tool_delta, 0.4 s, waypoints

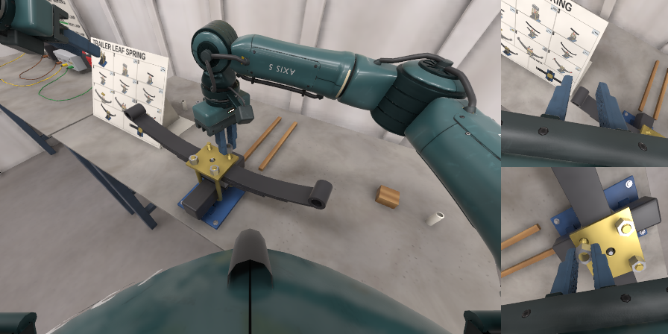R -55 308 343, 0 100 0, -70 0 -71, 18. L -335 129 435, 14 66 74, 98 0 -18, 32. Base. Head 0 48. Camera 480, 0 74 67, 100 0 0

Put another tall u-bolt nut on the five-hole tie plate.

R501499508500500500482 L500500500 B500500500 E500499
